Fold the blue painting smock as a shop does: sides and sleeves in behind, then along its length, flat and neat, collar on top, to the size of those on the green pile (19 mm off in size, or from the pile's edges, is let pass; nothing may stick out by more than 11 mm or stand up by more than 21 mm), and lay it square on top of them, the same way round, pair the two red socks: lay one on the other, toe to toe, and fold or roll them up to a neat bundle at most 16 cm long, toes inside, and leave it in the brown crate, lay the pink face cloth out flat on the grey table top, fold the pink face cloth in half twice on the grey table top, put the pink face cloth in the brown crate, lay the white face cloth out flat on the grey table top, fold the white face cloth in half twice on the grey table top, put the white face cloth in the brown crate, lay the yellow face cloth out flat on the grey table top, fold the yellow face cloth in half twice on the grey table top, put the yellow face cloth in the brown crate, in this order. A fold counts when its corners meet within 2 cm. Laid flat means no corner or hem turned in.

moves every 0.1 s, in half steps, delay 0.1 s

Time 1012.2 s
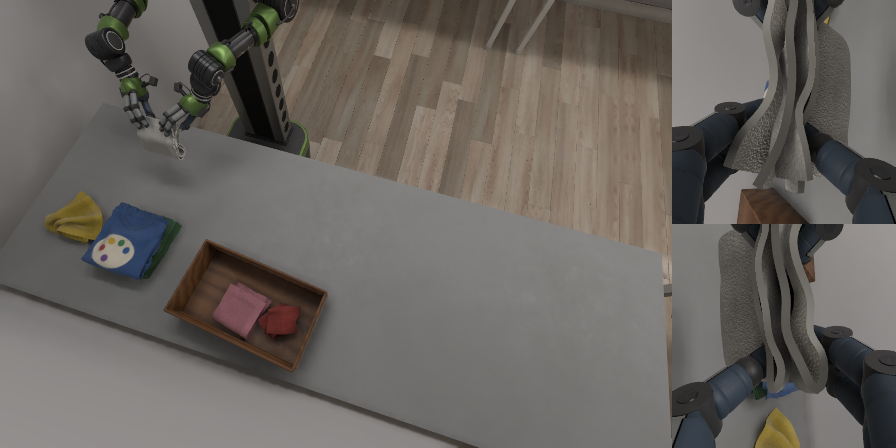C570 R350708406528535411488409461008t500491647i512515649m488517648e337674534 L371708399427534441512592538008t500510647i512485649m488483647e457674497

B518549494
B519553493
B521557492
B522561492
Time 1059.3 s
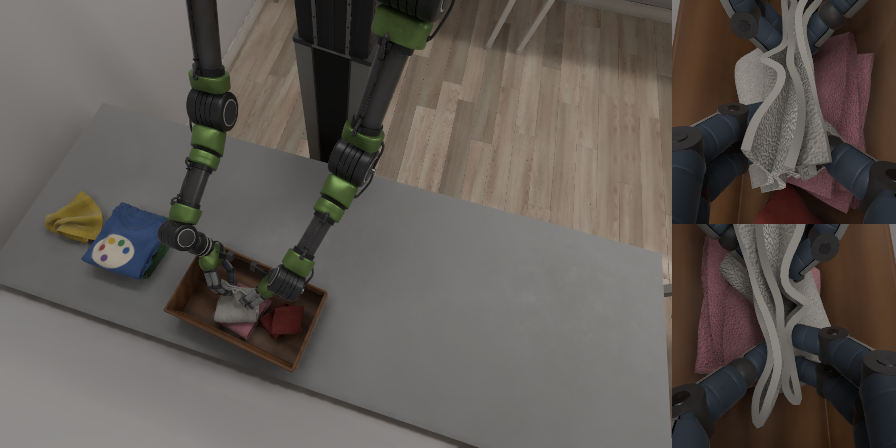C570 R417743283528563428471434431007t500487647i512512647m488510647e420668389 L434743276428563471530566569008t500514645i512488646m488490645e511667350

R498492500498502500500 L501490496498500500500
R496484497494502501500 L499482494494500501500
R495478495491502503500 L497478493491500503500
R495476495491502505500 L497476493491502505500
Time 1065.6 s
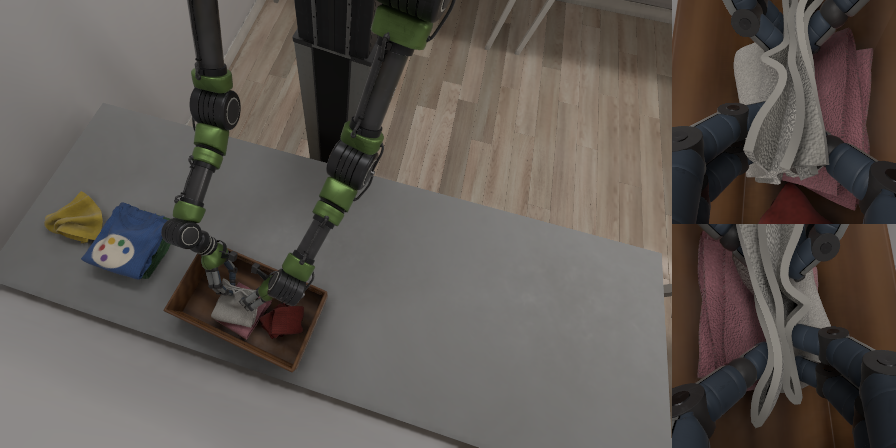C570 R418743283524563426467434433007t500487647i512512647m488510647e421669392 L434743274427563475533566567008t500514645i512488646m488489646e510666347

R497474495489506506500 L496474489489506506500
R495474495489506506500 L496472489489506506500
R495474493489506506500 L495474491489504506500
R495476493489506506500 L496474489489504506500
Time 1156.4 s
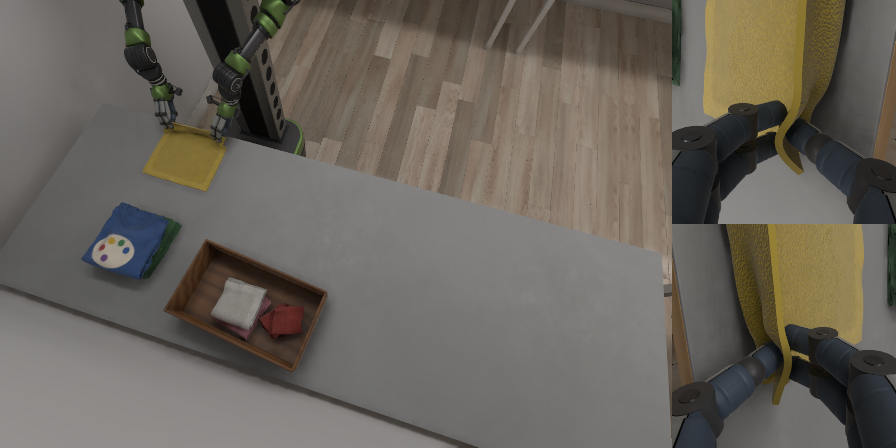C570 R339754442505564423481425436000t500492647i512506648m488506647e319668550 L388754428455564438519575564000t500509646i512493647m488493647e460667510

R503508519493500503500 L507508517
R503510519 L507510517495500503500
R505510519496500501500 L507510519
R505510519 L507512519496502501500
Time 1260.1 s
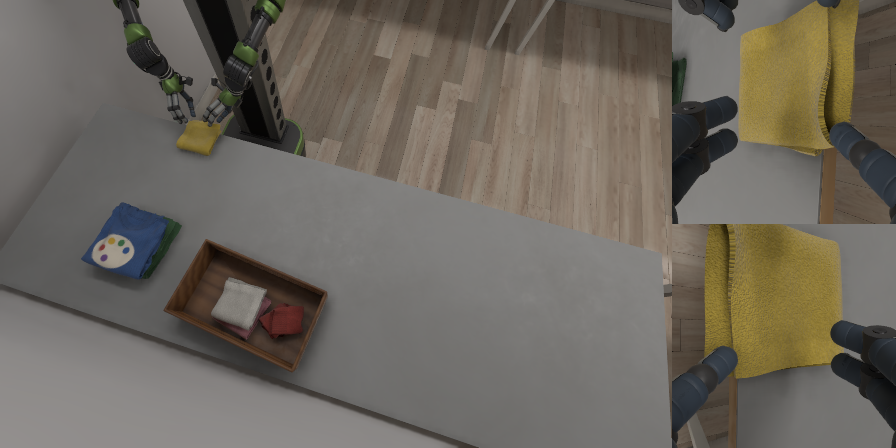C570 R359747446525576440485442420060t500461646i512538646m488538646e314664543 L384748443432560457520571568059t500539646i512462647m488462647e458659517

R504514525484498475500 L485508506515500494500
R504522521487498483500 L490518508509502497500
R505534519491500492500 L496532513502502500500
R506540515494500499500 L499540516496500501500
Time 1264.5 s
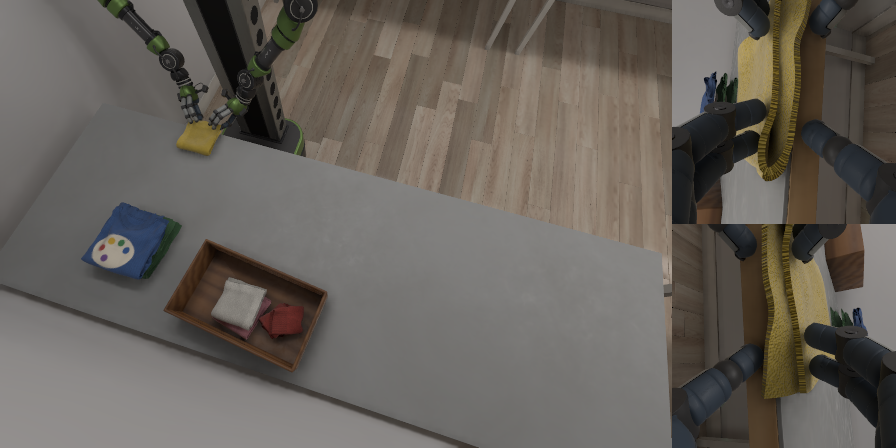C570 R360761451528526408491405471026t500479646i512521647m488523646e297664528 L381761445426526438509595529022t500519646i512481647m488479647e472662486

Rt500505500i500495500m500496500 Lt500494500i500506500m500506500
Rt500505500i500495500m500496500 Lt500494500i500506500m500506500
Rt500505500i500495500m500496500 Lt500494500i500506500m500506500
Rt500505500i500495500m500496500 Lt500494500i500506500m500506500
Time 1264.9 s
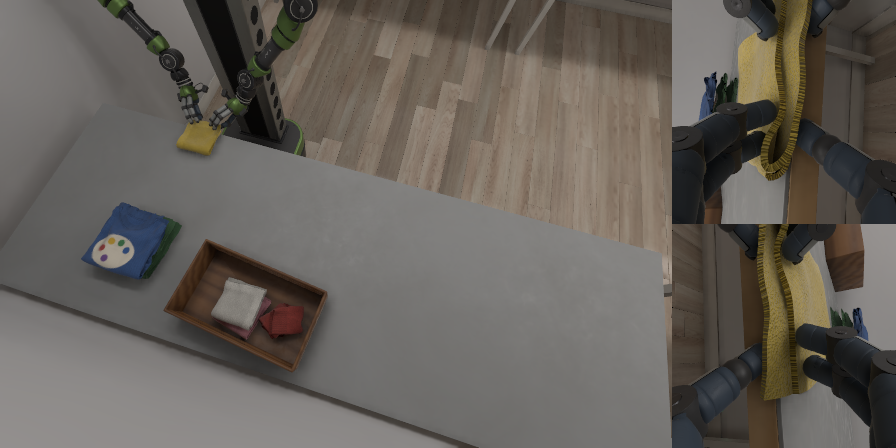C570 R360761451528526408491405471015t500485646i512515647m488519646e297664528 L381761445426526438509595529009t500512646i512487647m488484647e472662486

Rt500506500i500495500m500496500 Lt500494499i500507499m500507499
Rt500506500i500495500m500495500 Lt500493499i500507499m500508499
Rt500506500i500494500m500495500 Lt500497499i500508499m500509499
Rt500507499i500494499m500494499 Lt500495498i500505498m500505498
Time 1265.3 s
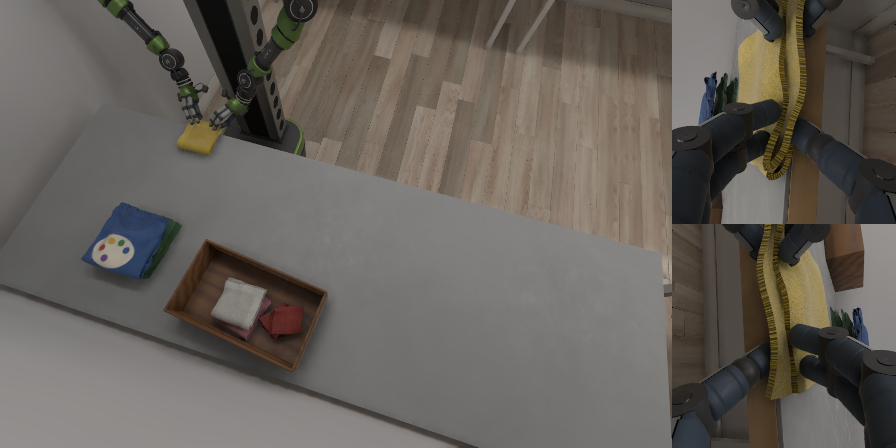C570 R360761451528526408491405471007t500489646i512511647m488516647e297664528 L381761445426526438509595529005t500510647i512490648m488486648e472662486

Rt500503499i500493499m500493499 Lt500490496i500509496m500509496
Ri500492499m500493499 Lt500485494i500512495m500512495
Rm500493499 Lt500484493i500513494
Ri500491499m500492499 Lm500513495
Ri500492498m500492499
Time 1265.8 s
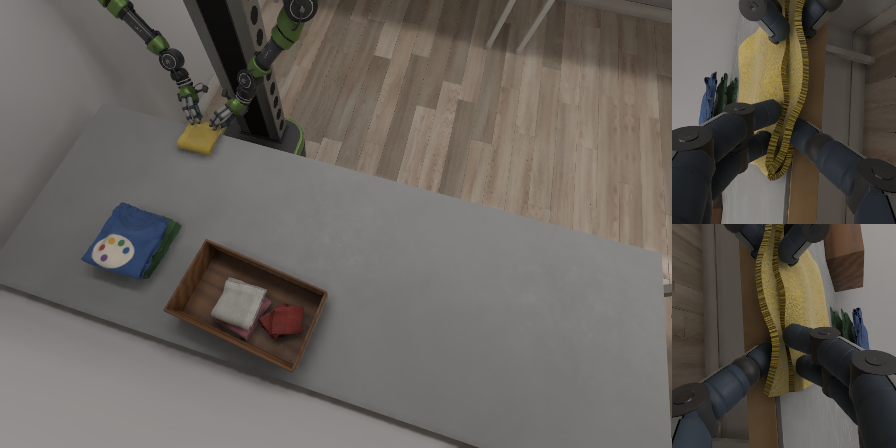C570 R360761451528526408491405471005t500488647i512508648m488514648e297664528 L381761445426526438509595529004t500510647i512490648m488487648e472662486

Rt500505498i500495498m500496499
Rt500511496i500492496m500493497
Rt500515494i500489495m500490496
Rt500517493i500487494m500488495
Rt500516493
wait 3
R500498502
L502498502
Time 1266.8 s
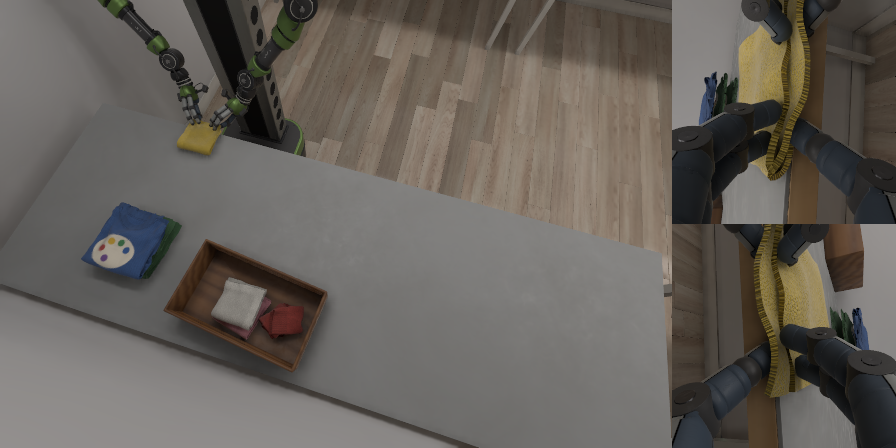C570 R360761451528526407491405471003t500490647i512506648m488513648e297664528 L381761445426526438509595529004t500509647i512490648m488487648e472662486

hold
hold
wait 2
R502498502 L500498500
hold
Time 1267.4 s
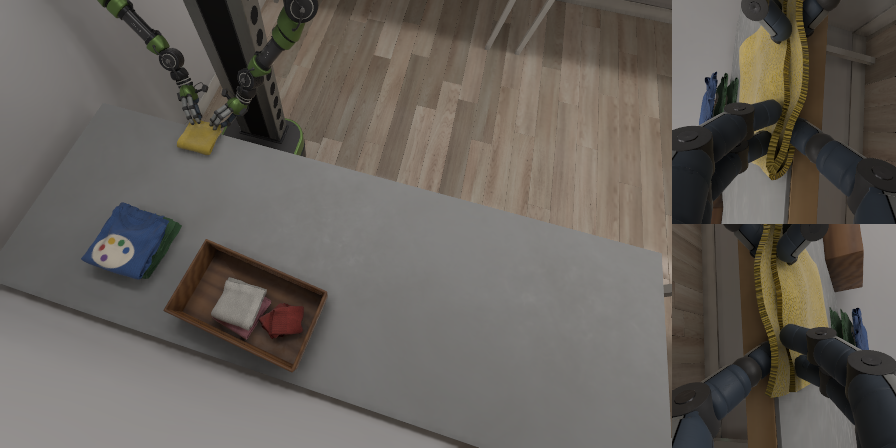C570 R360761451528526408491405471003t500490647i512506648m488513648e297664528 L381761446426526438509595529004t500509647i512490648m488487648e473662485

L500498502
hold
hold
hold
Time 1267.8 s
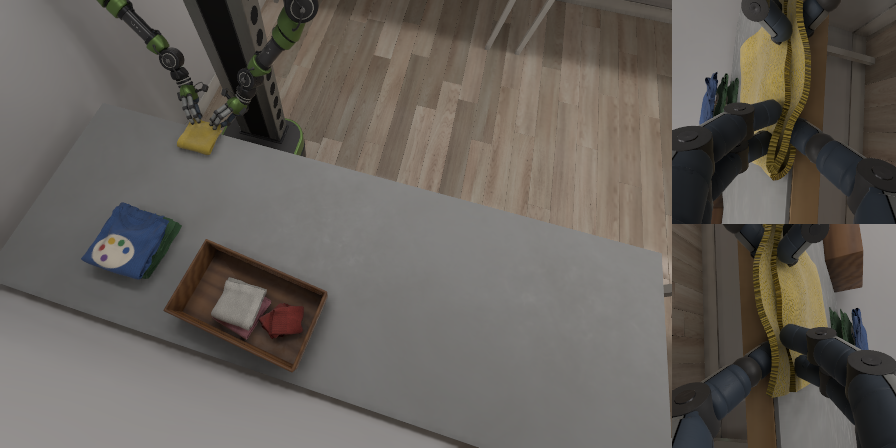C570 R361761451528526408491405471002t500490647i512506648m488512648e296664528 L381761446426526438509595529003t500509647i512490648m488488648e473662485

R500498502
L500498502
hold
hold
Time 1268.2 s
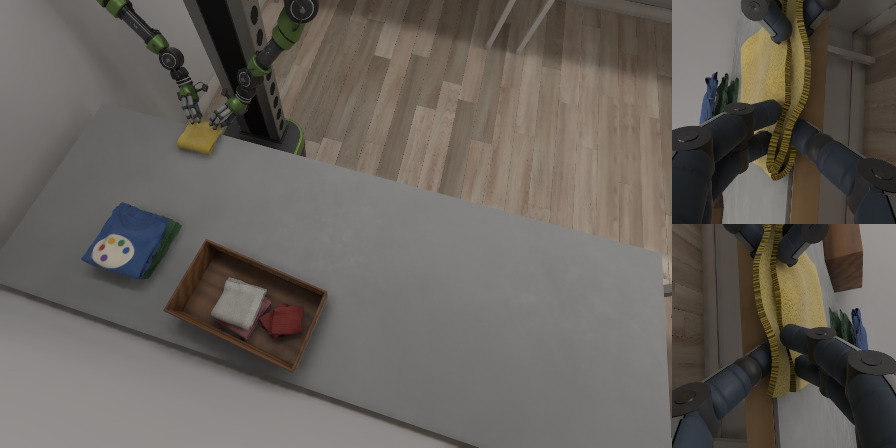C570 R361760452528526408491405471002t500490647i512506648m488512648e296664528 L381761446426526438509595529003t500509647i512490648m488488648e473662484

R500498500
L502498500
hold
R502498502
L500500502
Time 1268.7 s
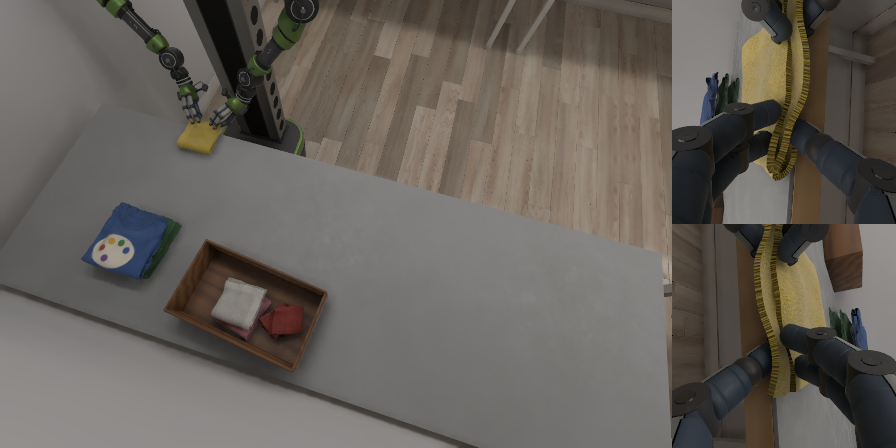C570 R361760451528526408491405471002t500490647i512506648m488512648e296664528 L381760446426526438509595529003t500509646i512490648m488488648e474661484

hold
hold
hold
R498490500506500499500 L500496500502500498500
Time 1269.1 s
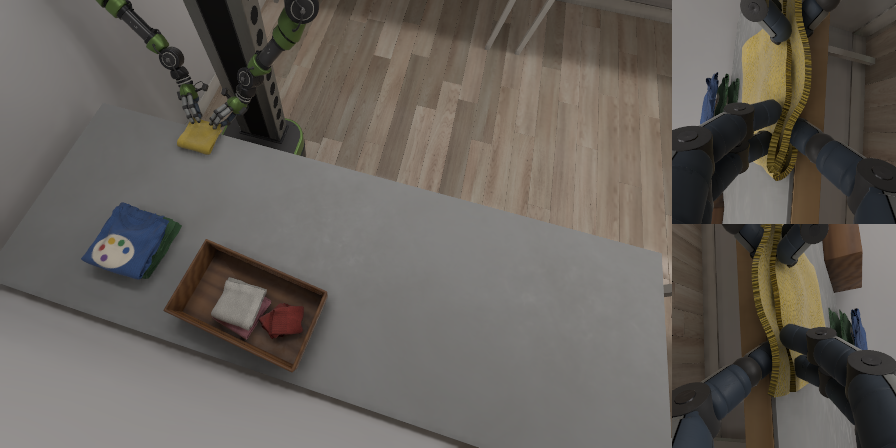C570 R361760452528526408491405471002t500490647i512506648m488512648e295664528 L381760446426526438509595529003t500509646i512490648m488488648e474661484

R498480500511500498500 L500492500504500499500
R500480500511500498500 L500492500
L500494500502500500500
hold
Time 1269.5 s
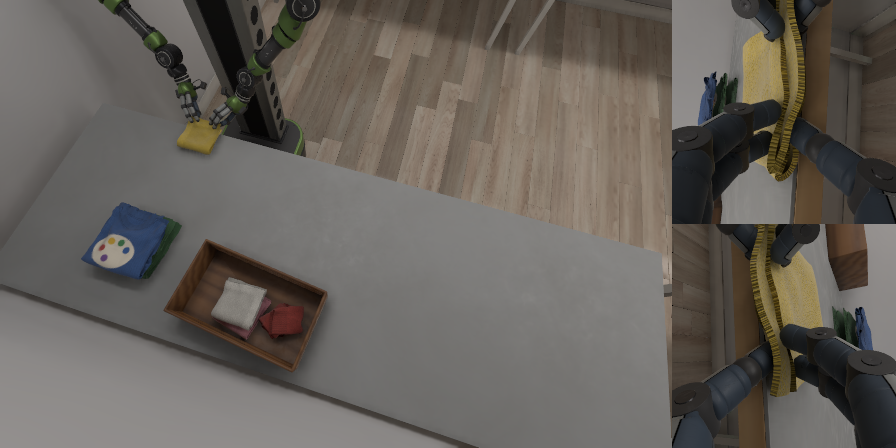C570 R361758452528530409490406466002t500490647i512506648m488512648e295662532 L381759446427528438510595531003t500509646i512490648m488488648e474661486

hold
L500500500
hold
hold
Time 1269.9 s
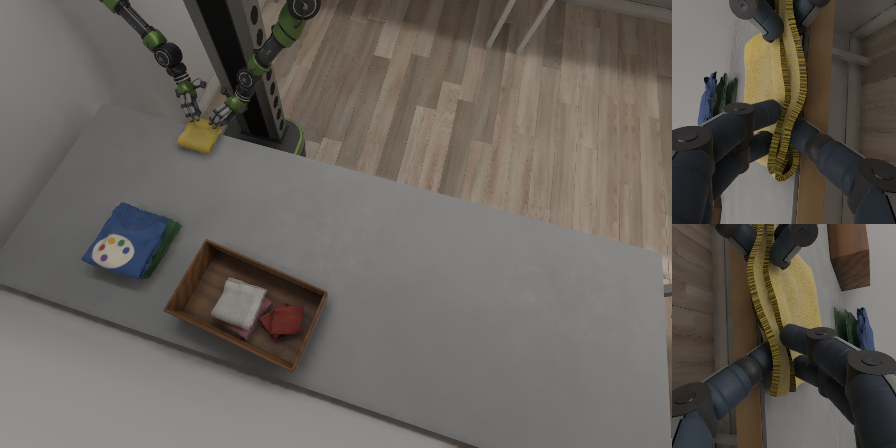C570 R361757452528531409490407465002t500490647i512506648m488511648e295662532 L381759446427528438509594531003t500509646i512490648m488488648e474661487

R500500500500500498500 L502498500502500498500
L502496500
R498500500 L500494500504500499500
R498498500502500500500 L500494500504500499500
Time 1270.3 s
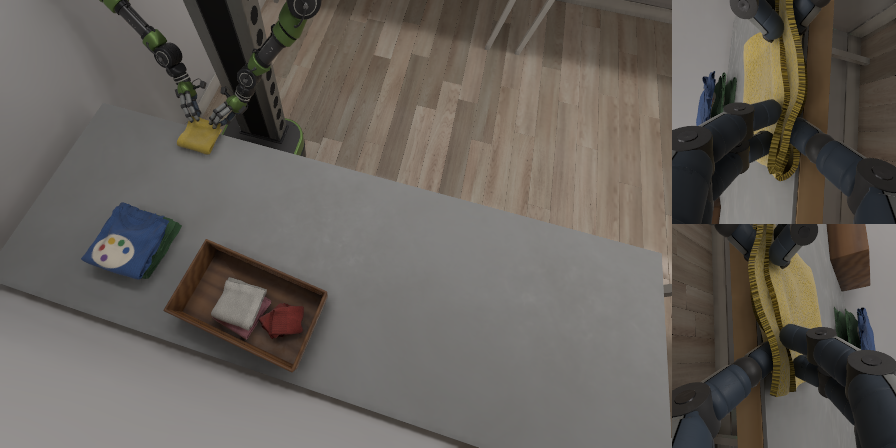C570 R361757452528531409489407465002t500490647i512506648m488511648e295662533 L381759446427529438510594532003t500509646i512490648m488488648e475660488

L500494500506500499500
R500500500502500498500 L500494500
L500494500504500499500
R498500500502500498500 L500494498504500499500
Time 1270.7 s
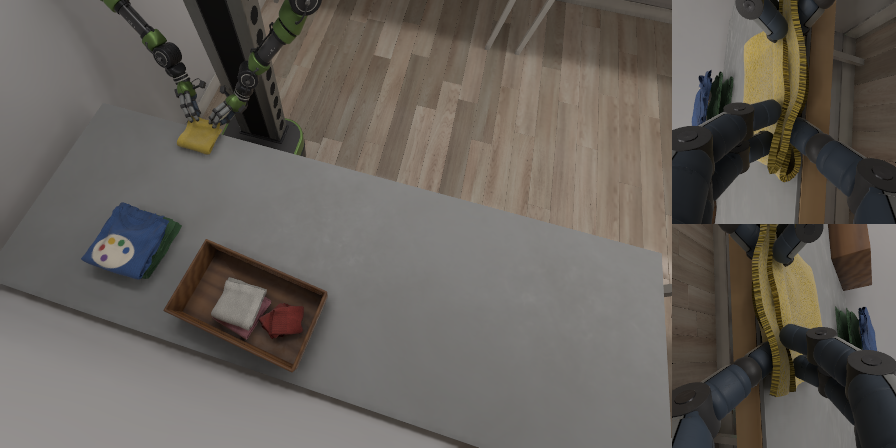C570 R361757452529532410489407464002t500490647i512506648m488511648e296662534 L381758446427531439511593535003t500509647i512490648m488488648e475660492

R498496500504500499500 L502494498506500499500
R498494500506500499500 L500492498506500499500
R500494500506500499500 L500492500509500497500
R500494500509500497500 L500494500509500497500
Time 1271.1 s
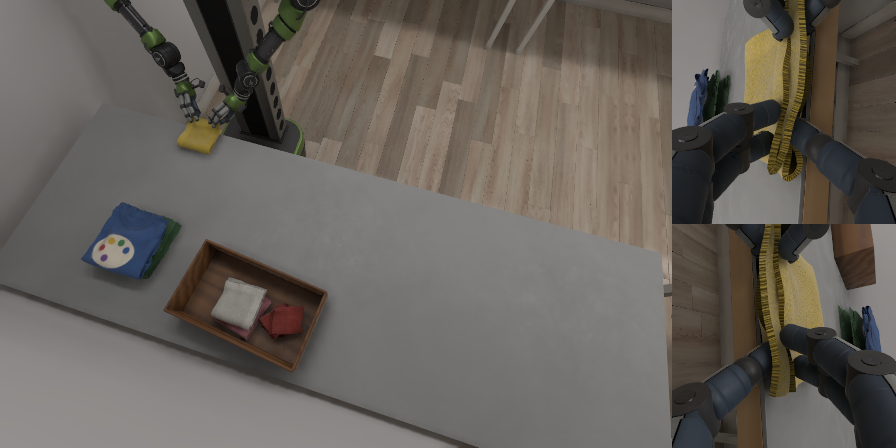C570 R360757451529534410488408462002t500490647i512506648m488511648e296662536 L381757446427534440511592538003t500510647i512490648m488488648e475659495

R500494500509500497500 L500494500509500497500
R498492498509500497500 L500494500509500497500
R498490498509500497500 L500490498509500497500
R498488498509500497500 L498486498509500497500
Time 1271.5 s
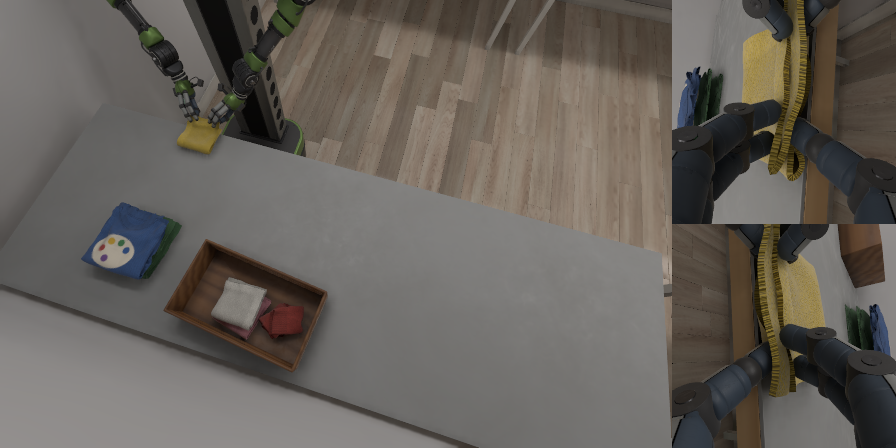C570 R360756451529538412487410457002t500490647i512506648m488511648e298661539 L381756446428538442513589543003t500510647i512490648m488488648e473659500

R500486500509500497500 L498484498509500497500
R500484500509500497500 L498484498509500497500
R498484498509500497500 L500484498509500497500
R499484496509500497500 L499484496509500497500
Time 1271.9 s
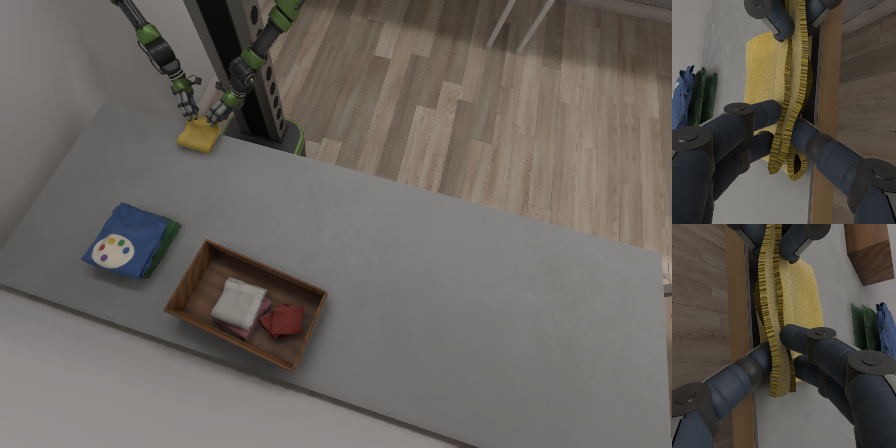C570 R360753451530542415486413452002t500490647i512506648m488511648e300660544 L381753445429543444514586548003t500510647i512490648m488489648e472658506

R497482491511500498500 L497482491509500497500i500513495
R496478487511500496500 L496480487511500498500
R495478483511500496500 L495478483513500496500
R495478483511500496500 L495476481513500496500
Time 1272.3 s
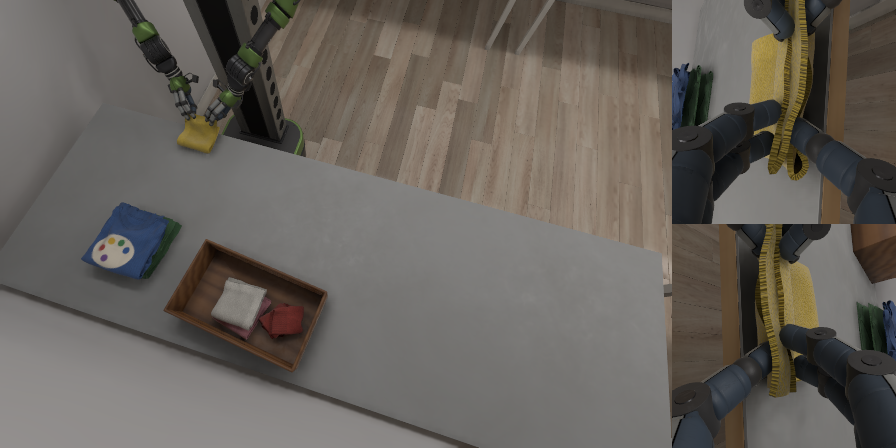C570 R360751450531547417484416447001t500490647i512506648m488511647e303660547 L381751444429547447515584553003t500510647i512490648m488489648e469658509

R495476481511500496500 L495476481513500496500
R493476481513500496500 L495476483513500498500
R493476481513500496500 L493476481511500498500
R495476481513500496500 L495478481511500496500
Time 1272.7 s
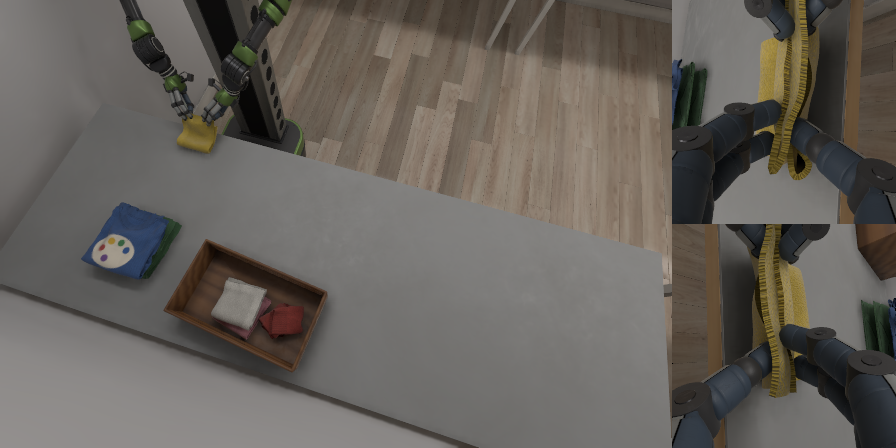C570 R359747447532552421482421441001t500490647i512506648m488511647e310660549 L380746441430552451517579559003t500510647i512490648m488489648e463658514

R494478477513500496500 L494478477513500496500
R493478472515500496500 L493480472515500494500
R489480470515500496500 L489480468517500495500
R489480470515500494500 L491480468517500495500
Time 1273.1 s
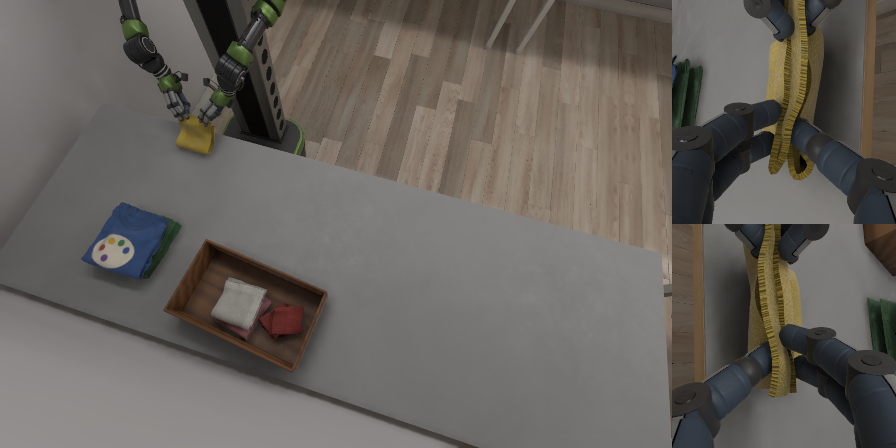C570 R358743443533557425480427435001t500490647i512506648m488511647e316662549 L379743437432557455519573565003t500510647i512490648m488489647e458660514

R489482468515500494500 L489480468517500497500
R491480468517500495500 L491480468515500494500
R491480468517500497500 L491480468515500494500
R489482470517500497500 L491482468515500494500
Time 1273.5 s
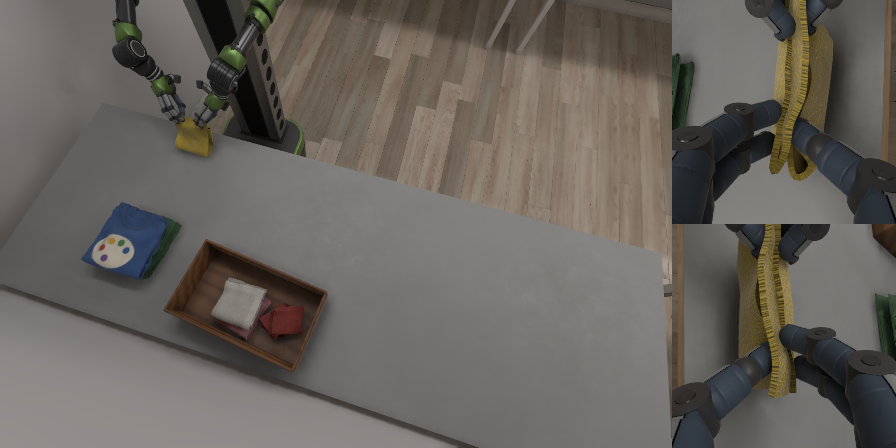C570 R356739437536564432478435427001t500490647i512505648m488511647e323665542 L377739431434565462521565573003t500510647i512490648m488489647e451664509

R489486468515500494500 L489486468515500496500
R490490466515500494500 L490490466515500496500
R490492466513500496500 L490492466515500496500
R490494466513500496500 L490494466515500496500
